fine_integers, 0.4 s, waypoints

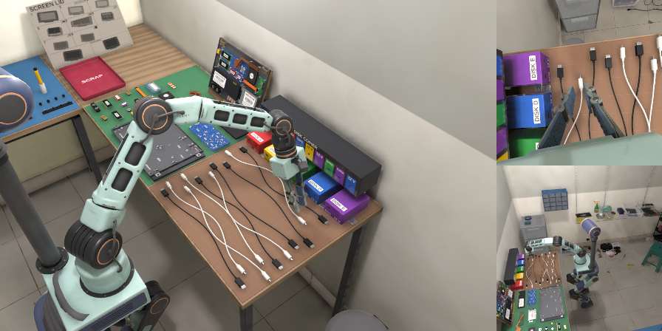R 613 -144 73, 6 -33 -94, -99 -17 0, 22. Base. Camera -32 -771 1082, 42 59 -69, 80 -59 -1
61261,-14408,7335,22160,-18646,3867,2232,0,0,0

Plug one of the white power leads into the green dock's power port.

61644,-15463,5956,20733,-19907,3665,2233,-3,-1,-1
